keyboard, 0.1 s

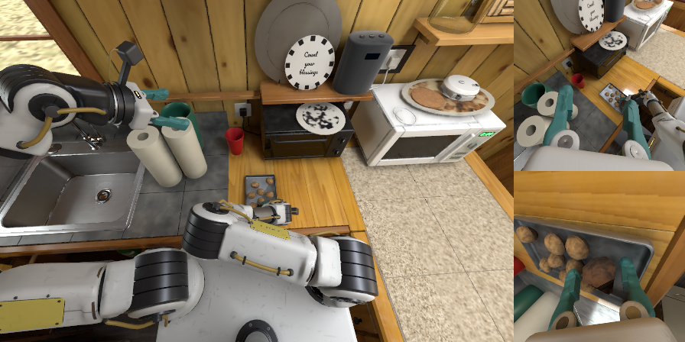R 44 798 322, -19 90 39, 30 43 -85, 56. L -175 285 339, 54 60 59, 58 25 -78, 72. Camera 832, 0 84 55, 100 0 0

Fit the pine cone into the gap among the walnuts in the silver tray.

R> r2 s1 z6
